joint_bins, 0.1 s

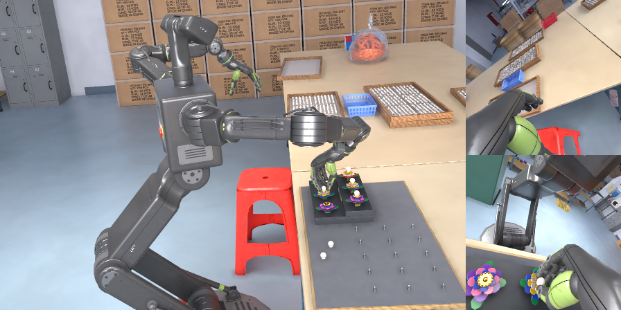R joints 96 44 -112 90 -48 79 76, 405 -187 72, 0 -1 -100, -76 65 -1, 6, tips 11 36 123, 22 57 125, 4 56 124, -13 52 122, -28 54 109. L joints 60 121 -49 124 104 -57 11, 314 456 253, 0 0 -100, -100 0 0, 96, tips 15 12 123, 21 -106 124, 4 -106 125, -13 -107 122, -28 -104 102. Torso joints 348. Base. Camera -154 -1725 815, 17 92 -35, 97 -21 -9

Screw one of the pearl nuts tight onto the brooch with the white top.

131 142 124 143 123 101 162 0 128 128 128 128 129 128 128 128 128 128 128 128 128 128 128 128 128 128 128 128 128 128 255 128 128 128 128 128 128 128 128 128 128 128 128 128 128 128 128 128 128 128
